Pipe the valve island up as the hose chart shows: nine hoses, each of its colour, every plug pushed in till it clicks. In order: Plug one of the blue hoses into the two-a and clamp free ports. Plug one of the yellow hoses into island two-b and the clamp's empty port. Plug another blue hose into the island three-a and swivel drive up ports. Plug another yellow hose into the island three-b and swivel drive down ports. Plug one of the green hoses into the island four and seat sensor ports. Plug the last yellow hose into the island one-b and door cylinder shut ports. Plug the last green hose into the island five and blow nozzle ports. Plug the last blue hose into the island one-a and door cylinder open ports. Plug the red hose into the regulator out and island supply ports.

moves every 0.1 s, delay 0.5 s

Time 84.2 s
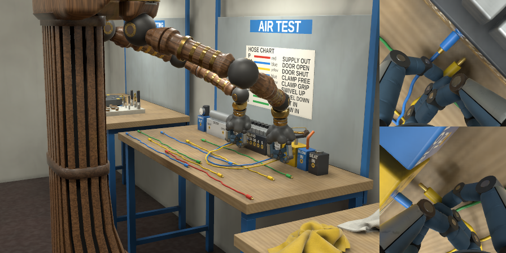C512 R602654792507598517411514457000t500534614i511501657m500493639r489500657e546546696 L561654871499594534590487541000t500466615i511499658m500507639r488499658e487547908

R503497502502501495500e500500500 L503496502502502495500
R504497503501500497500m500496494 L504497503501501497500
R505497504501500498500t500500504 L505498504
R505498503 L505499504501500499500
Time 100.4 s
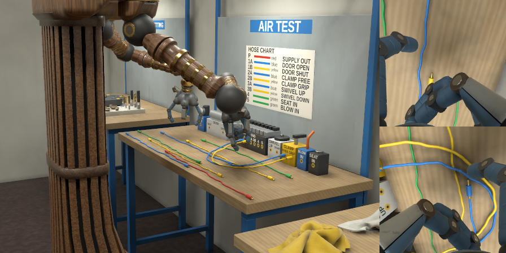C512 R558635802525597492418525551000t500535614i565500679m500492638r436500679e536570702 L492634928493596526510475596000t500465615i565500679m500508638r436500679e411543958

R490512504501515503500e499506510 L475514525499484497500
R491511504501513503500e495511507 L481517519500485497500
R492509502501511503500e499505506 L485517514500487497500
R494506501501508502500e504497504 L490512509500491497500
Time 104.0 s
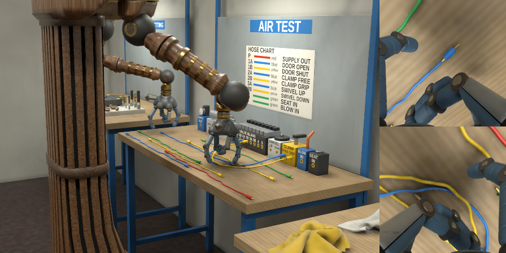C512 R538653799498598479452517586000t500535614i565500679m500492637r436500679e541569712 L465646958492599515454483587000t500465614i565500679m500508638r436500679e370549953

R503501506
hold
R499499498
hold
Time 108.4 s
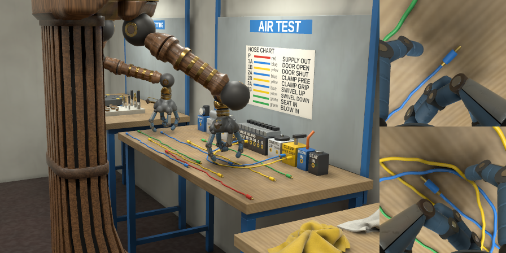C512 R542651807508598484457517589000t500535614i560500679m500494640r440500679e542569714 L465651959492598516456482588000t500466615i555500679m500506641r447500679e370552953

R500506498i489500496r511500496 L499508501i489500496r511500496
R500507498t500498505i489500496m500494491r511500496 L498508501i489500496r511500496
R500508498t500498504i489500496r511500496 L498509500t500501504i489500495m500506491r510500495
R501509497i489500496r511500496 L499510500t500501503i490500495r510500495
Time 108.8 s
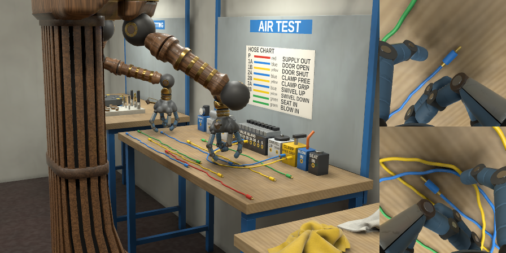C512 R542651807508598484457517589000t500536615i550500678m500494639r451500677e542569714 L465652959492598516456482588000t500465615i544500676m500507640r457500676e371552952

R501509497t500499505i490500495r510500495 L499509500i490500494r510500494
R500510497i490500495r510500495 L499507500t500501504i490500494r510500494
R500510497t500500506i490500494r510500494 L499507500t500501505i491500494r509500494
R501508498t500500507i490500494r510500494 L499506500t500500506i491500494r509499494
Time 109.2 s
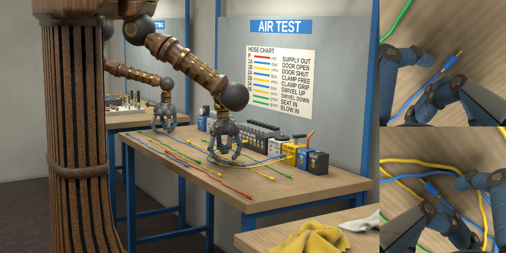C512 R542654806508598484457517589000t500535615i537500673m500494640r463500673e541570714 L465656960492598516456482588000t500465616i531500672m500506639r470500672e371554952

R501507498i491500494r509500494 L499505500t500500507i491499493r509499493
R501507498i491501494r509500494 Li492499493r508499493
R503506498t500498504i491502494r509500494 Li492499493r508499493
Rt500498503i491501493r509500493 Lt500501504r508499493
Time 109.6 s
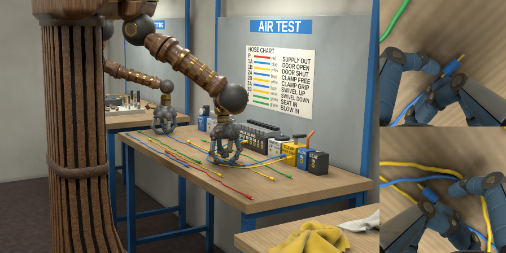C512 R543659805507598484457517589000t500535615i524500667m500493639r476500667e540571714 L464660960492598516456482588000t500466615i518500663m500507639r483500663e371556951

R503505499501501498500r508500493 L500500499i494500496
Rt500499505i492501494r508500493 L500498499
Ri492501493r508500493 L500496499
R502502499t500500506r508500493 L500493499t500501505
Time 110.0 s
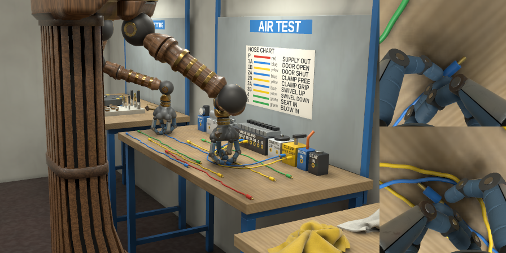C512 R542660805506598484457517589000t500535616i518499662m500494640r487500660e539572714 L464661961493598516456483588000t500465615i512500658m500506640r489500658e372556951

R502499499t500500507 L500489499t500501506
R502496498 L500486499
R501493498 L500484499
R500489499t500498504e505493501 L499481498
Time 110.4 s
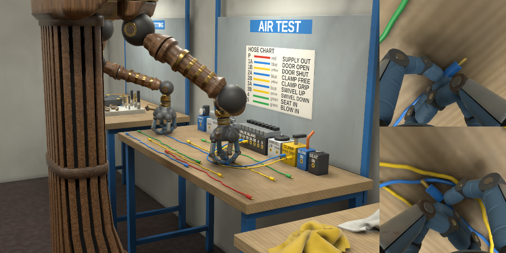C512 R542661805506599484458517589000t500535615i517499659m500493639r491500656e539573714 L464661961492598516456483588000t500465615i512500657m500507639r489499657e372557951

R500484499r506500494 L499480498
R500480499 L499486499
R499480499
R499488498
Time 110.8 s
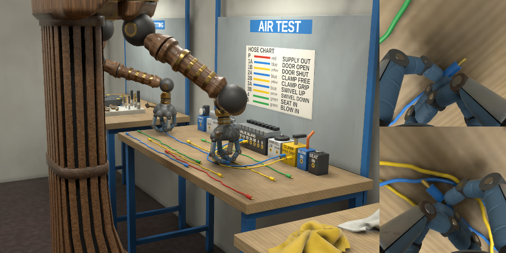C512 R543659805507599484458517589000t500535615i517500659m500494639r492500656e539572713 L465657961492598516456482588000t500465615i512499657m500507639r489499657e371555951

hold
hold
hold
R501498499500498500500 L504496497500502500500
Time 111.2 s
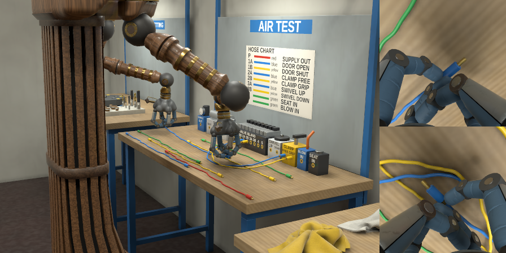C512 R543652805508599485458517589000t500534615i517500659m500493639r491501656e541569713 L464650961493598516456482588000t500465615i512499657m500507640r489499657e369551952

R503496499500496500500 L509492493500504501500
R505493500500494500500 L518486488500507502500
R507491500500491500500 L525481484499510502500
R509488501500488500500m500494491 L532477481499512502500
